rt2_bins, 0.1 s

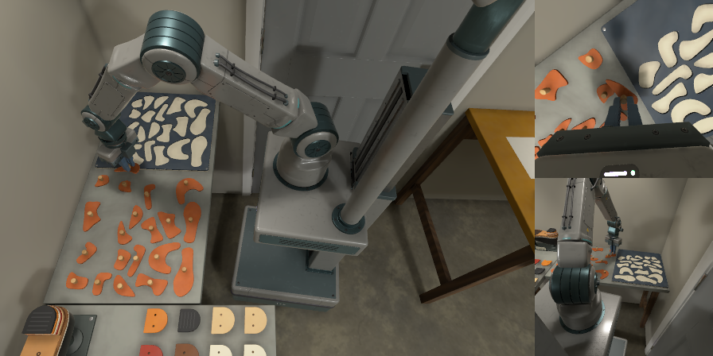R 586 27 866, -1 0 -100, -31 -95 0, 11. Base. Camera 159 539 1687, -1 -55 -84, -99 -11 8

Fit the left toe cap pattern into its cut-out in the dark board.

0 129 122 128 128 128 113 255 128 128 128
